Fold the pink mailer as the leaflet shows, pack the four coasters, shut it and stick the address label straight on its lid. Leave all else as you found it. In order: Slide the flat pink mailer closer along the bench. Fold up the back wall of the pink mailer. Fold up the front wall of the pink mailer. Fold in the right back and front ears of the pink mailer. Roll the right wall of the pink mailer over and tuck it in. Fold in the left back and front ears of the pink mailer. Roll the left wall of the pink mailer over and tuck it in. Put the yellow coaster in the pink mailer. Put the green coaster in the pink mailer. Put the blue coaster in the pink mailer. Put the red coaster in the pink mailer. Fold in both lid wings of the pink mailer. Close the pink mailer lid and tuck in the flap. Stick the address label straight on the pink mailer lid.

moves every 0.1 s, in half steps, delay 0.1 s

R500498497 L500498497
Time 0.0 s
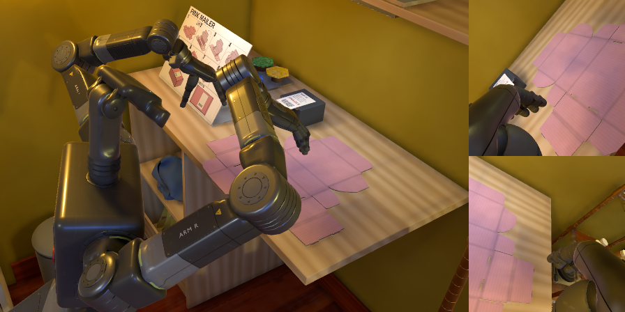C536 R534663486500600500598500521096t515488623i521606624m504606625r487607622l472604602e522633404 L487675557500600500402500479096t515512623i521394624m504394625r487393622l472396602e394655574

R500494497 L500494497
R497482497e496486502 L497482497e500492506
R496466496501500499500e492472500 L497466497501500499500e500480508
R496452496e487456499 L497452497e500464508
R497444497e485452502 L498444496e503456508
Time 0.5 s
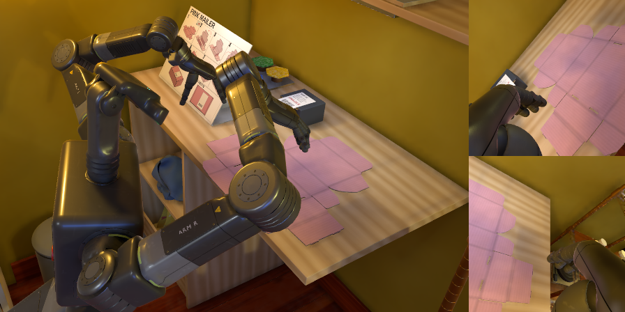C536 R534659486500600500598500521096t515488623i521606624m504606625r487607622l472604602e521631405 L487672557500600500402500479096t515512623i521394624m504394625r487393622l472396602e394653574

R500440497e483450504 L500440497e505450507
R500446497e486452504 L501444499e503454505
R501454499e489454501 L501452499e500456506
R501454499e490454502 L501452496e500454506
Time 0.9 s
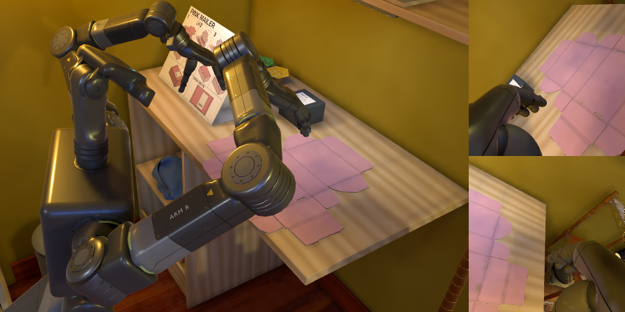C536 R533649486500600500598500521096t515488623i521606624m504606625r487607622l472604602e518622404 L487661557501600500402501479096t515512623i521394624m504394625r487393622l472396602e395644575

R501452499e490452502 L501450496e500452506
R503450497e490450502 L503450497e500452503
R503452497e490452502 L501452499e500452503
R503454497e492454503 L503454500e500454503
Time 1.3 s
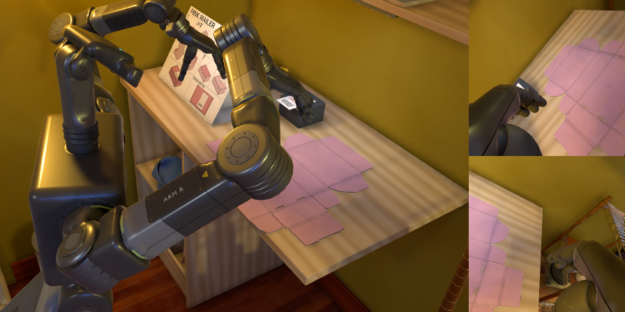C536 R533640486500600500598500521096t515488623i521606624m504606625r487607622l472604602e516613404 L487652557501600500402501479096t515512623i521394624m504394625r487393622l472396602e395634576

R501454499e492454503 L504452498e500454503
R501454499e492454503 L504452498e503454503
R503458497e495456503 L503454497e502456504
R503456497e496456502 L503456497e502458504
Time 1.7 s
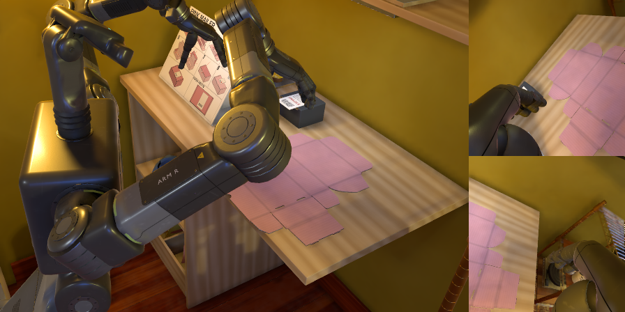C536 R533631486500600500598500521096t515488623i521606624m504606625r487607622l472604602e514604404 L487644557500600500402500479096t515512623i521394624m504394625r487393622l472396602e395625577

R503460497e497456503 L503458497e503460505
R503470497e500462503 L503468497499500501500e505470507
R503486497499500501500 Le505486507
hold
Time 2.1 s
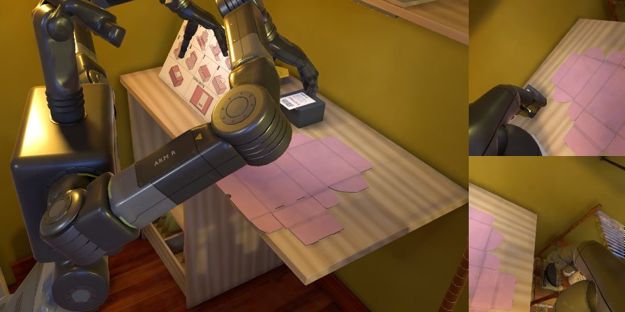C536 R534624486500600500598500521096t515488623i521606624m504606625r487607622l472604602e514596404 L487636557500600500402500479096t515512623i521394624m504394625r487393622l472396602e395617577

R501498499
hold
hold
hold
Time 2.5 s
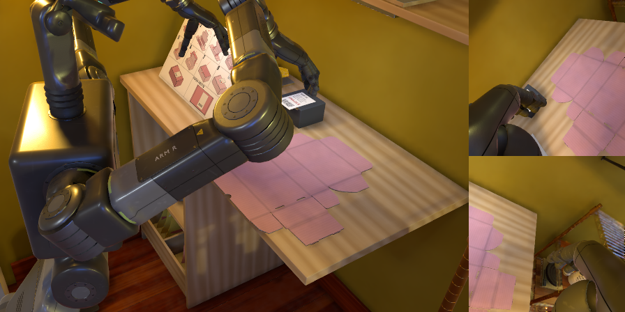C536 R534624486500600499598500521096t515488623i521606624m504606625r487607622l472604602e514595404 L487636557500600499402500479096t515512623i521394624m504394625r487393622l472396602e396617578

B498500503
B492500513
B482500529
B471499546
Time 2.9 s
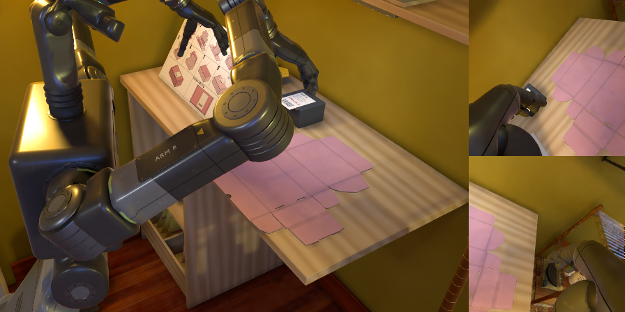C536 R533624488499600500597501523096t515488623i521606624m504606625r487607622l472604602e514595405 L486636557499600499403499478096t515512623i521394624m504394625r487393622l472396602e393617577

R486492495501500499500 B462498560
B456498568
R495496493 B454498571
B456498569
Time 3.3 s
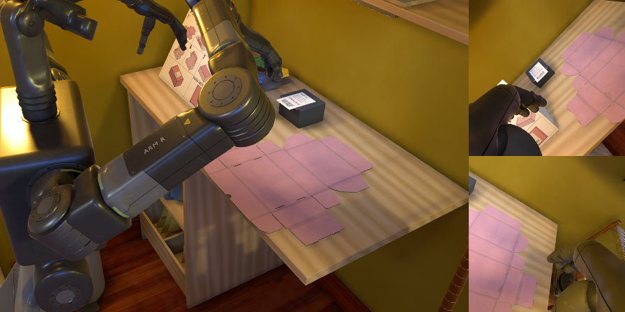C536 R511623499500600500593500537096t515488623i521606624m504606625r487607622l472604602e506595414 L454636561500600499407500463096t515512623i521394624m504394625r487393622l472396602e360617566

B461498562
B469498550
B479499533
B490500516
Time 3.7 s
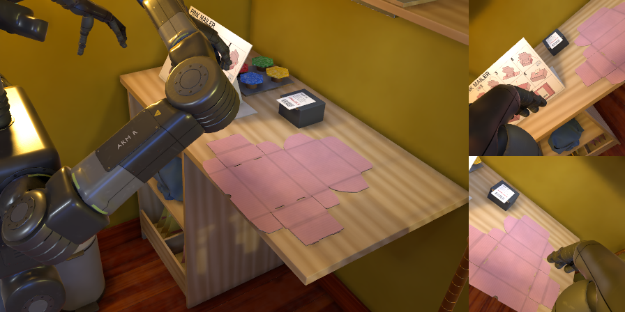C536 R485623507500600500585500553096t515488623i521606624m504606625r487607622l472604602e496595423 L417636557501600500415500447096t515512623i521394624m504394625r487393622l472396602e325616546

hold
hold
hold
hold
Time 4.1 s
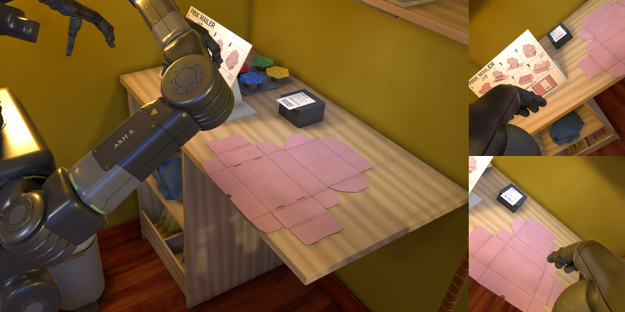C536 R482624509500600500583500555096t515488623i521606624m504606625r487607622l472604602e494596424 L413636557500600499417500445096t515512623i521394624m504394625r487393622l472396602e320617543

hold
hold
hold
hold
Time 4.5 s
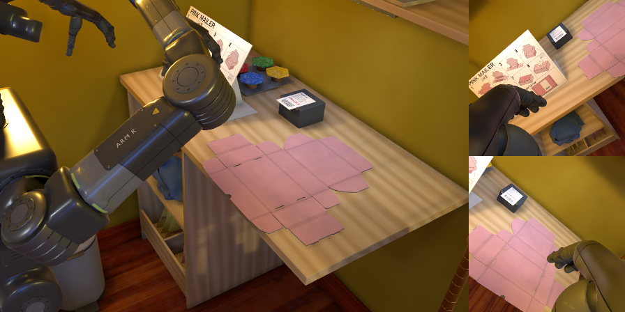C536 R481624508500600500583500555096t515488623i521606624m504606625r487607622l472604602e494595424 L412636557500600499417500445096t515512623i521394624m504394625r487393622l472396602e320617543

hold
hold
R500506500502500507500
R496516502507500517500
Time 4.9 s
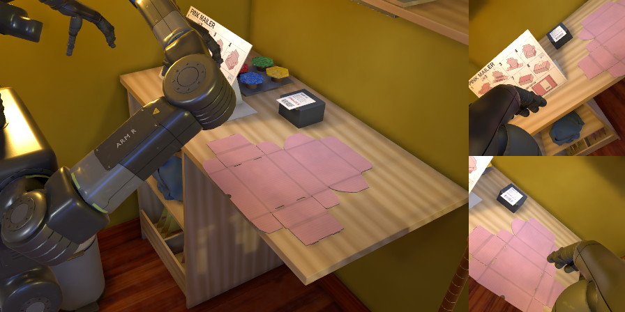C536 R482624509500600500583500555096t515488623i521606624m504606625r487607622l472604602e494595424 L413636557500600499417500445096t515512623i521394624m504394625r487393622l472396602e320617543

R493532507510500531500e522524490
R488544511514502545500e529532483
R481552515519504560500e538544475
R475554516523508574500e547560472
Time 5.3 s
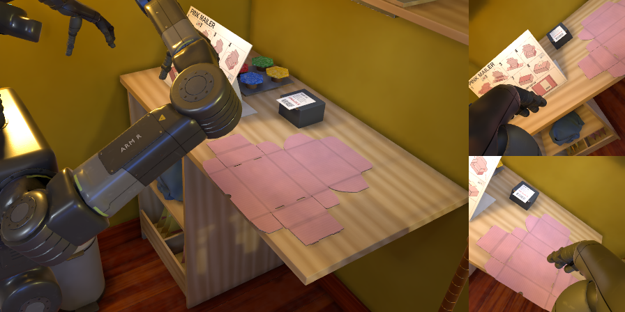C536 R479629510483598505582511556096t515488623i521606624m504606625r487607622l472604602e497599422 L413636557500600499417500445096t515512623i521394624m504394625r487393622l472396602e320617543

R473548516525514586500e552574463
R472540513526522601500e551584457
R479528511526532612500e549592448
R496514510524542620500e546598436
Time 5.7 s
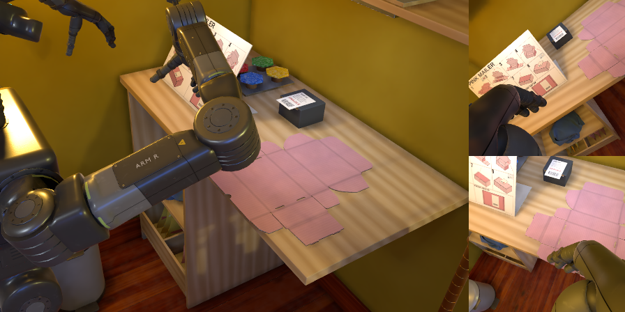C536 R472638514437574522572545553096t515488623i521606624m504606625r487607622l472604602e507612416 L413636557500600499417500445096t515512623i521394624m504394625r487393622l472396602e320617543

R520500507520550625500e538600430
R548494503515556631500e530602425
R581498497512562634500e521602422
R611510489508566633500e512596414
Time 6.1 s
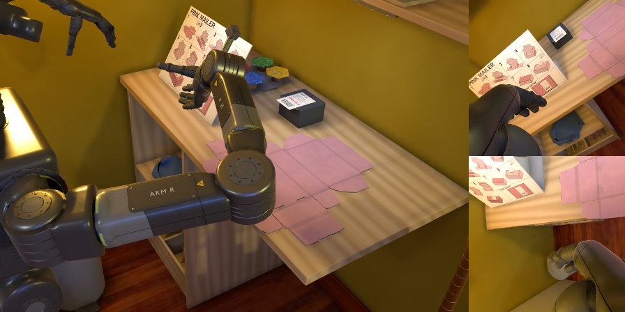C536 R474636518415506553534582545096t515488623i521606624m504606625r487607622l472604602e514630404 L413636557500600499417500445096t515512623i521394624m504394625r487393622l472396602e320617543

R635526478503568629500e502590416
R648550466499570622500e495582415
R650568454498568613500e490568418
R644586443495564602500e484560424
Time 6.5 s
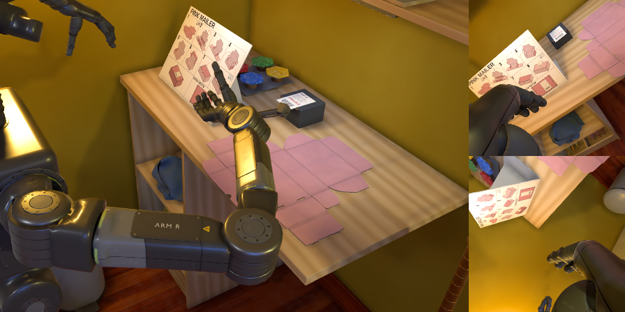C536 R499638516467451580479587545096t515488623i521606624m504606625r487607622l472604602e515647388 L413636557500600499417500445096t515512623i521394624m504394625r487393622l472396602e320617543

R630594439494560591500e482550433
R610594437493552577500
R586586440494544561500
R564570450494534546500
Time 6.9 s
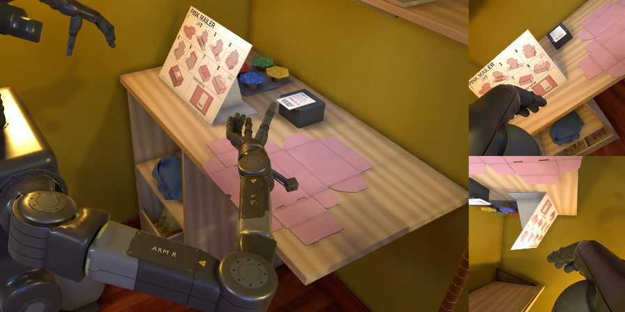C536 R526656505531453583451566556096t515488623i521606624m504606625r487607622l472604602e512657375 L413636557500600499417500445096t515512623i521394624m504394625r487393622l472396602e320617543

R542548462496524531500
R521528479498514517500
R508508491
hold
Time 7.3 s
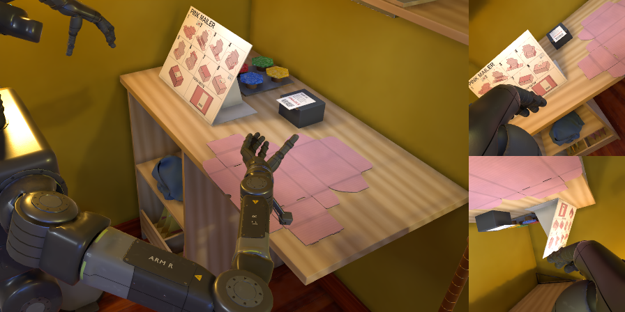C536 R536667498555466576447556564096t515488623i521606624m504606625r487607622l472604602e510660369 L413636557500600499417500445096t515512623i521394624m504394625r487393622l472396602e320617543

R501498499
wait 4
R503498497
hold
hold
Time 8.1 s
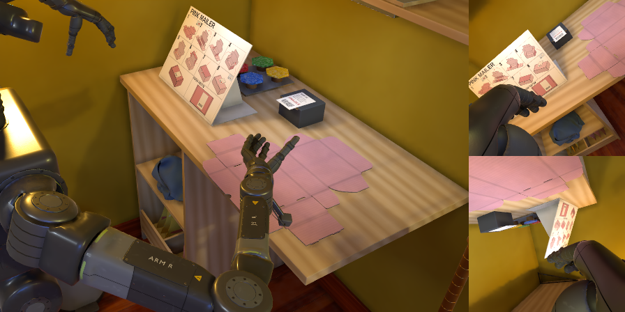C536 R537667497555466576447556564096t515488623i521606624m504606625r487607622l472604602e510660369 L413636557500600499417500445096t515512623i521394624m504394625r487393622l472396602e320617543

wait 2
R506496500502502504500
R524488503505510512500
R556476507512522529500
R586466509520536547500
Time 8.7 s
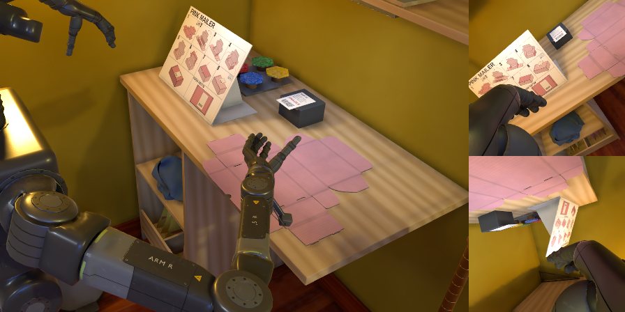C536 R538666497558467574447553566096t515488623i521606624m504606625r487607622l472604602e510660370 L413636557500600499417500445096t515512623i521394624m504394625r487393622l472396602e320617543

R611462508528546568500
R626466500536556586500e507514555
R636476492546564602500e507516565
R627498487552568619500e504516573
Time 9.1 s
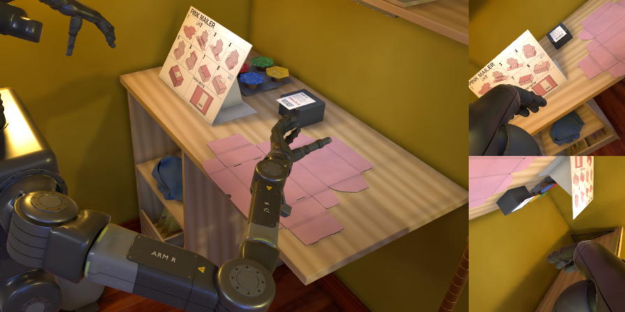C536 R558660498585485550453521586096t515488623i521606624m504606625r487607622l472604602e512660377 L413636557500600499417500445096t515512623i521394624m504394625r487393622l472396602e320617543

R607518485559570633500
R574542489562570644500
R539552492558570643500
R511540494543564624500
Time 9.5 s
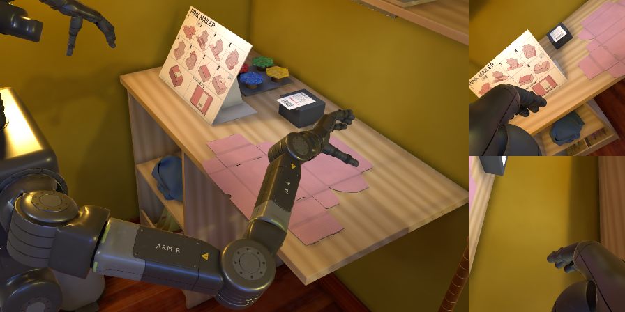C536 R579665495585550516502466594096t515488623i521606624m504606625r487607622l472604602e513663392 L413636557500600499417500445096t515512623i521394624m504394625r487393622l472396602e320617543

R494514489521556597500e496484577
R484496485506546575500e495476568
R472490483498536562500e495474563
R464488484495530554500e493474553
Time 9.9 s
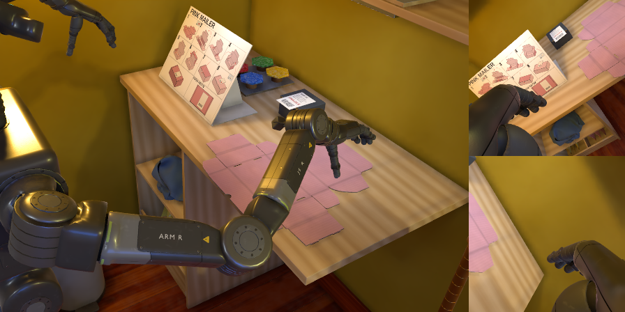C536 R578672493538592505560472575096t515488623i521606624m504606625r487607622l472604602e512660406 L413636557500600499417500445096t515512623i521394624m504394625r487393622l472396602e320617543

R457488488494524548500e493476547
R457490491492518542500e492478542
R463492494495512533500
R473494494496508523500
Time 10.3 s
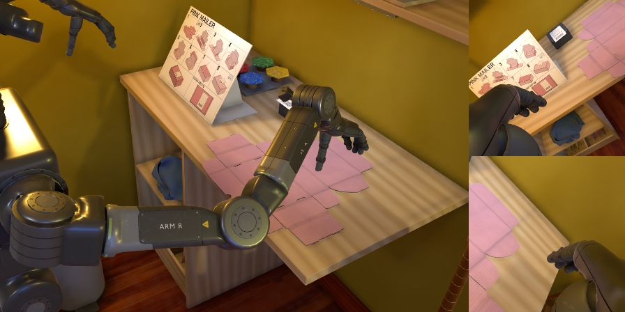C536 R569671491506600498577497564096t515488623i521606624m504606625r487607622l472604602e511656415 L413636557500600499417500445096t515512623i521394624m504394625r487393622l472396602e320617543

R483494495498504514500
hold
R498498496
hold
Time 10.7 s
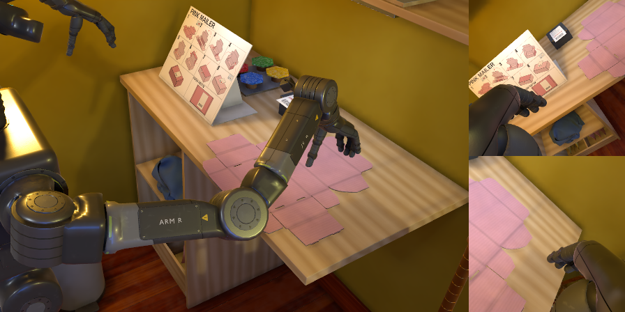C536 R565670490494600496579507561096t515488623i521606624m504606625r487607622l472604602e510654418 L413636557500600499417500445096t515512623i521394624m504394625r487393622l472396602e320617543

hold
R509538502 L519516527506504487500
R516576506 L540534554515508474500e497558516
R522606511 L555550573521510465500e489548503
R523604513 L555550576521510465500e476514484
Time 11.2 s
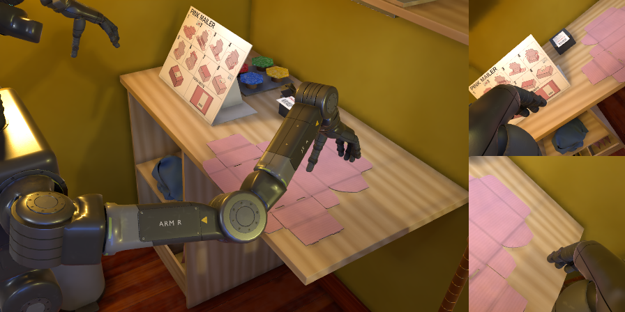C536 R566677490494600496579507561096t515488623i521606624m504606625r487607622l472604602e510657418 L416639562508600503416508447096t515512623i521394624m504394625r487393622l472396602e320623545

R523604510499500499500 L554550575521510465500
R520600507 L554548575522510463500
R514564505 L558546570522510463500
L563542564521508465500
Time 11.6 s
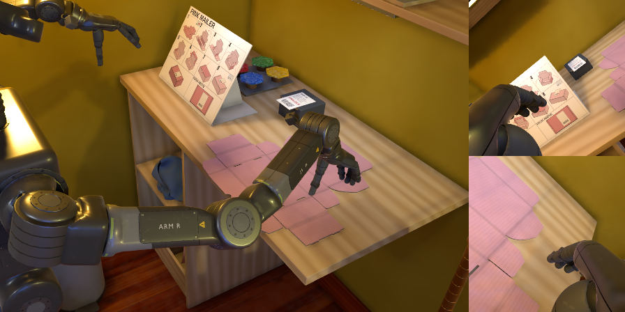C536 R571696493494600495579508561096t515488623i521606624m504606625r487607622l472604602e507663420 L428648577530594514417533455096t515512623i521394624m504394625r487393622l472396602e318626544

R501500499 L578534554512502481500
L592524541501496499500
L608512529491488516500e644618588
L619504520485484526500e683608580
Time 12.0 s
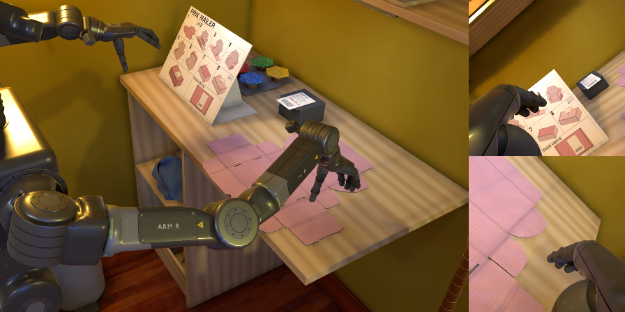C536 R571700494495600495579507561096t515488623i521606624m504606625r487607622l472604602e506664421 L442655588542588520421547460096t515512623i521394624m504394625r487393622l472396602e327636553

L628496510482482532500e712578563
L629498502482482532500
L622506496482482532500
L614518492483484531500
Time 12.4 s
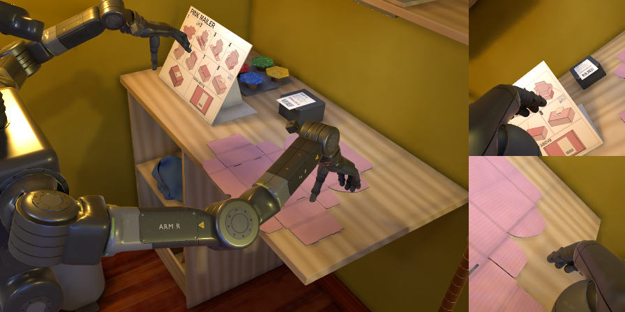C536 R572700494495600495579507561096t515488623i521606624m504606625r487607622l472604602e506664421 L465657591524596513419527448096t515512623i521394624m504394625r487393622l472396602e363652565

L605540487489494525500
R497498497 L600558484493504517500
L591576482495510512500
L584584478495510509500
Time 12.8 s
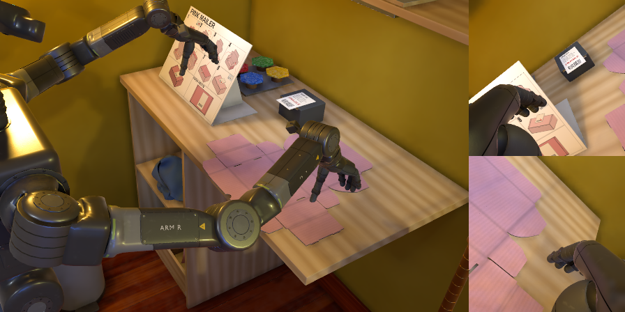C536 R572700494495600495579507561096t515488623i521606624m504606625r487607622l472604602e507664421 L485664589507600505418508443096t515512623i521394624m504394625r487393622l472396602e391652563

L579590477495510509500
L579592477495510509500
L579590477495512509500
L578590476496512507500
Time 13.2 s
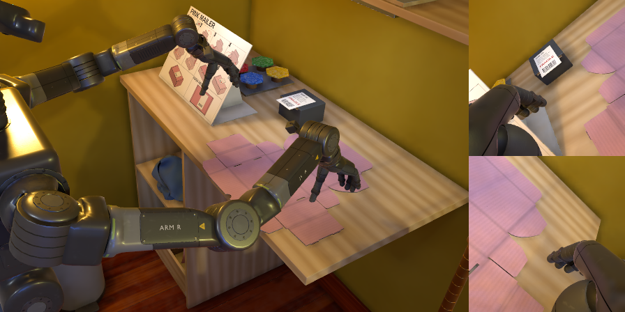C536 R571700494495600495579507561096t515488623i521606624m504606625r487607622l472604602e506664421 L500680586500600501414501449096t515512623i521394624m504394625r487393622l472396602e405655557

L578590476495512506500
L574586477495510506500
L549558484496506504500
L521524492
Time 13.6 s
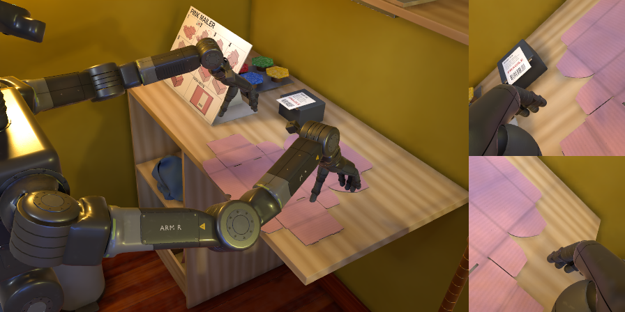C536 R571700494495600495579507561096t515488623i521606624m504606625r487607622l472604602e507664421 L515697581495600497411494456096t515512623i521394624m504394625r487393622l472396602e422657547

hold
hold
hold
hold
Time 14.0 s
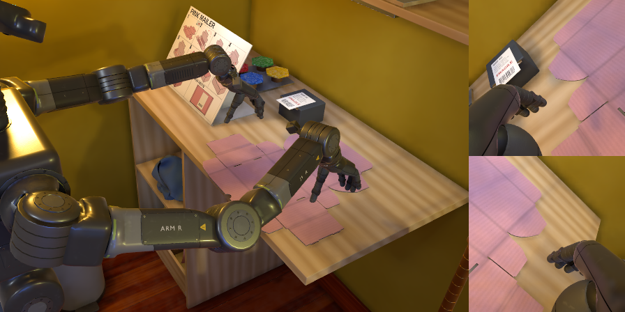C536 R571700494495600495579507561096t515488623i521606624m504606625r487607622l472604602e507665420 L518700581494600497410493456096t515512623i521394624m504394625r487393622l472396602e426656544

hold
L497496495
R496496499
hold
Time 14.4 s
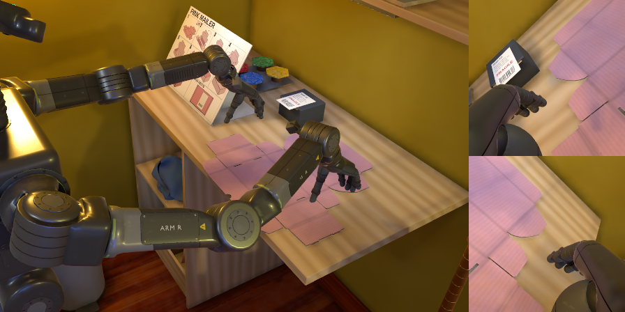C536 R572700494495600495579507561096t515488623i521606624m504606625r487607622l472604602e506664421 L518700580494600497410493456096t515512623i521394624m504394625r487393622l472396602e426656544

hold
hold
R497522495 L498520493
R495544490 L498544487
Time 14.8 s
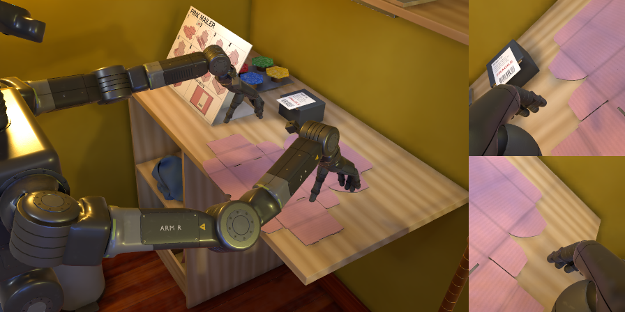C536 R571700494495600495579507561096t515488623i521606624m504606625r487607622l472604602e506665420 L518700580494600497410493456096t515512623i521394624m504394625r487393622l472396602e425656544

R492564491 L496564486
R493562493 L494564489
R490564496 L491564492
R490560496 L491560492
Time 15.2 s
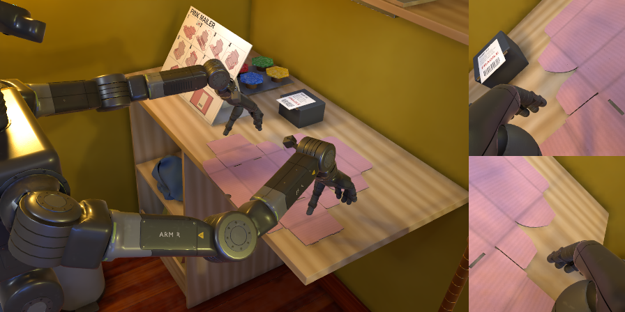C536 R570712493494600495579507561096t515488623i521606624m504606625r487607622l472604602e505670419 L518712579494600497410493456096t515512623i521394624m504394625r487393622l472396602e425662543

R491540498 L493540493
hold
hold
hold
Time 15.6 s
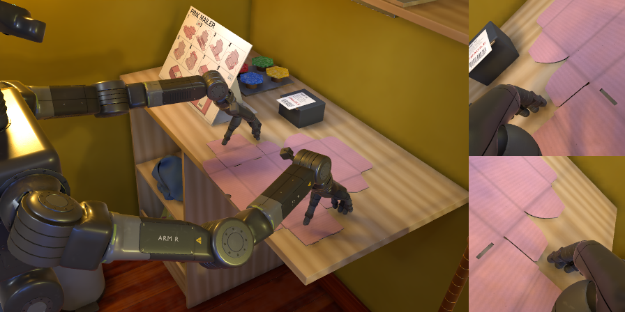C536 R569719492495600495579507561096t515488623i521606624m504606625r487607622l472604602e504674418 L517719578494600497410493456096t515512623i521394624m504394625r487393622l472396602e424666542

hold
hold
hold
L499496499
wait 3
R497498497
R494500498 L496498496
R493502496 L494500495
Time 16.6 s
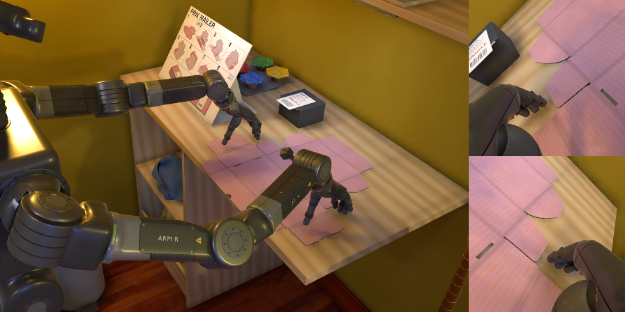C536 R569719492495600495579507561096t515488623i521606624m504606625r487607622l472604602e504674418 L517718578494600497410493456096t515512623i521394624m504394625r487393622l472396602e424666542

R493502496 L491502495
R488500492 L487500491
R477500487 L478500483
R474500487 L475500483
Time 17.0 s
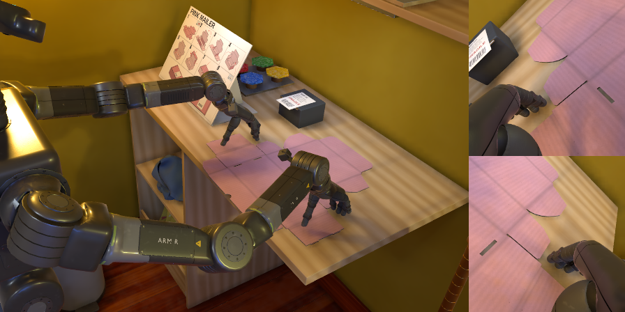C536 R568719492495600495579507561096t515488623i521606624m504606625r487607622l472604602e503675417 L516719577494600497410493456096t515512623i521394624m504394625r487393622l472396602e422667543

R481502491 L482502487
R484500497 L484500494
R472502499 L472502499
R457502500 L458500502
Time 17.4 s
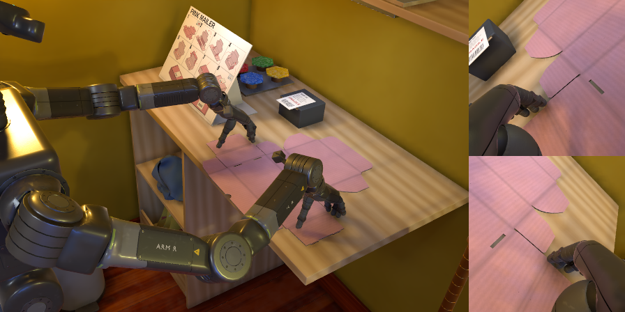C536 R564720490495600495579507561096t515488623i521606624m504606625r487607622l472604602e503678414 L512720575494600497410493456096t515512623i521394624m504394625r487393622l472396602e417670545

R449502500 L451502501500502500500
R448502499 L449500500
R448502499 L449500500
R449502500m501498501 L449500500
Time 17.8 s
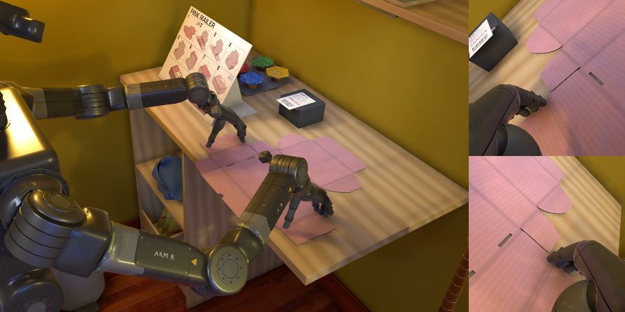C536 R555720490495600495579506561096t515488623i521606624m504608625r487607622l472604602e501683410 L504720575494600497410494457096t515512623i521394624m504393625r487393622l472396602e408673550

R449502500 L452500500
R453502496m501497501 L454500497m500502501
R458502490 L461500490
R465502482m501496501 L465502482
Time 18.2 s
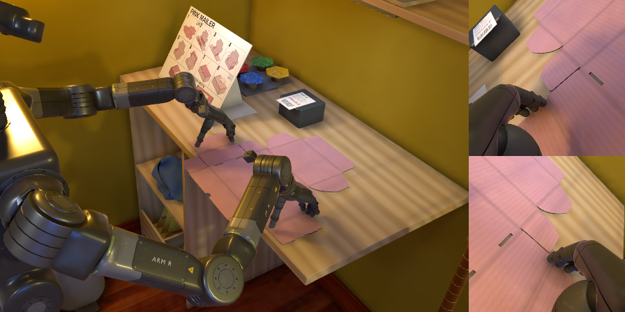C536 R547720490496600496579506561096t515488623i521606624m504608625r487607622l472604602e500687407 L495720576495600497410494457096t515512623i521394624m504392625r487393622l472396602e399675553

R468502479 L468502479m500503500
R469502478 L469500478m500504500
R468502479m501496501 L469500478
R475502483m500495500 L475500483
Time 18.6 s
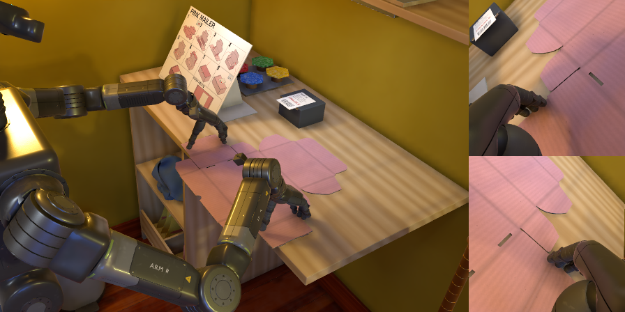C536 R541720487496600496579506561096t515488623i521606624m504608625r487607622l472604602e498690402 L489720572495600497410494457096t515512623i521394624m504393625r487393622l472396602e392677555

R485502490 L485500490m501503501
hold
hold
hold
R496502496m500499501 L494500495
